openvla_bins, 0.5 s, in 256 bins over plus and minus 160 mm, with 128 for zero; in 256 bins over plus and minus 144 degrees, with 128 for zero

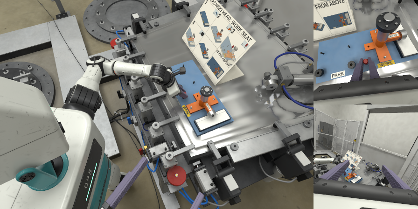R 26 161 436, 57 -67 47, 82 40 -42, 128. L 140 -53 1057, 52 31 80, 28 82 -50, 19. Base. Camera 939, -3 -52 -86

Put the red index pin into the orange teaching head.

128 128 128 128 128 128 255 128 118 112 128 128 128 0 128 128 128
